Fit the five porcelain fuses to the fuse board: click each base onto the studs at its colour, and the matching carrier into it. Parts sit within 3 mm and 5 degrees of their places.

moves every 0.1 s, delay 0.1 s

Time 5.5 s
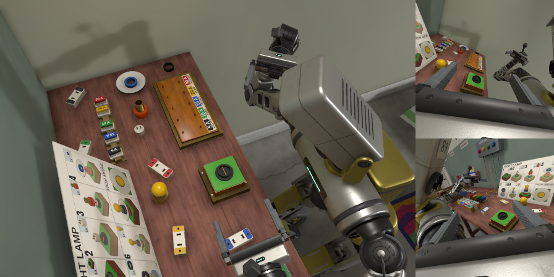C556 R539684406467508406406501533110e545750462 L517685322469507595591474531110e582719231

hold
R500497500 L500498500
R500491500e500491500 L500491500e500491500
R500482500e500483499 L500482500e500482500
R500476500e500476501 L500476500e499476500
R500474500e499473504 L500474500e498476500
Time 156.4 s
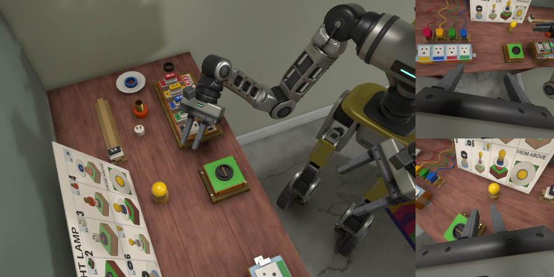C556 R486703376466568435411500546025e554716425 L571669326435576493489500599083e662655292

hold
hold
R495501501500502500500
R489503503500504500500
R478505505500506500500
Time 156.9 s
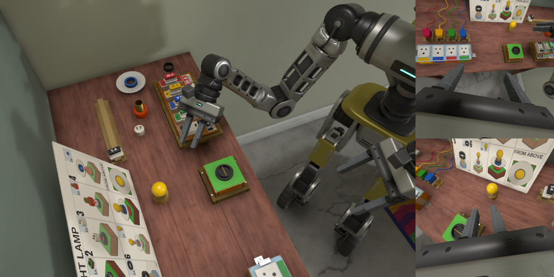C556 R484703376465568435412500548025e554716425 L571669326435576493489500599083e662655292

R468507507500509500503
R459510509500513500500
R452512512500516500500
R448512513500517500500
R447512513501517500500e481486498
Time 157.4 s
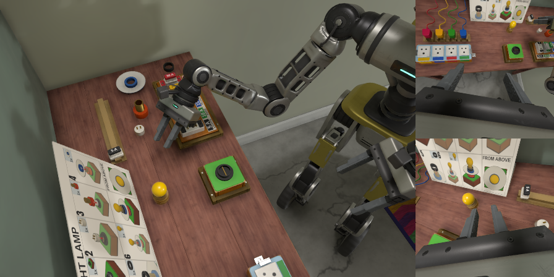C556 R464708381452568444425501566028e549713424 L571669326435576493489500599083e662655292

R447512512501517500500e480483498
R449512513500516501503e480481495
R453511512500515501500e483479488
R458511511500514500500e483478487
R468511508501511500500
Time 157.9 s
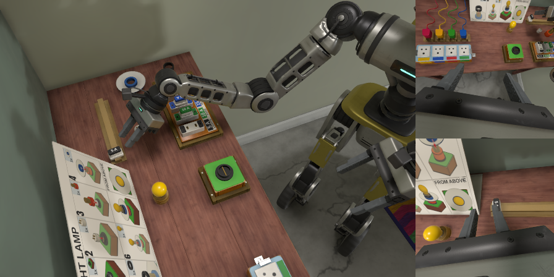C556 R436715387438568461447501585031e538703420 L571669326435576493489500599083e662655292

R479510506501508501500
R489509503500504501500
R496508501
R500505500
hold
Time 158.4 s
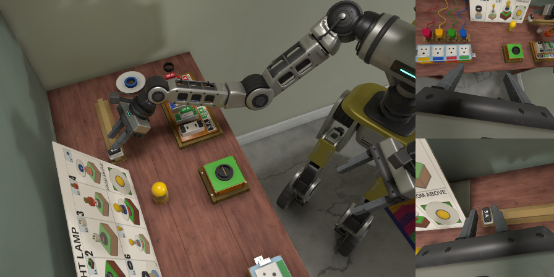C556 R428720389435568467455500589031e534697419 L571669326435576493489500599083e662655292

R500500500
hold
R499501500
R498504498
R496510497
R495517497
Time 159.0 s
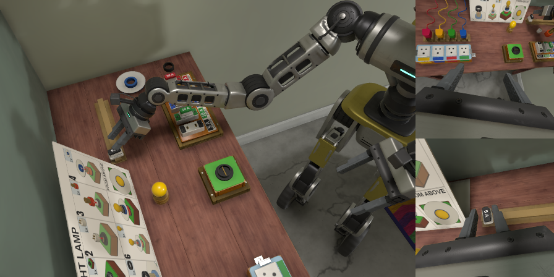C556 R428721389435568467455500589031e534697419 L571669326435576493489500599083e662655292

R496521497500501500500
R497519498
R499514499
R500507500
R500503500
